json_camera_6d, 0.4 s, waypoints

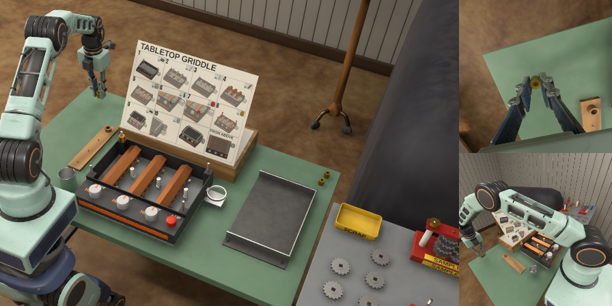R -486 -228 1873, -7 71 70, 92 32 -23, 18. Base. Camera 1241, 8 -71 -70
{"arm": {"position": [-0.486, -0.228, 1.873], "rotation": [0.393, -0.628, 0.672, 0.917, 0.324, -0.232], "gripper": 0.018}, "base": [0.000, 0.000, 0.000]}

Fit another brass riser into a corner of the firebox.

{"arm": {"position": [-0.445, -0.213, 1.727], "rotation": [0.392, -0.625, 0.675, 0.917, 0.323, -0.234], "gripper": 0.014}, "base": [0.000, 0.000, 0.000]}
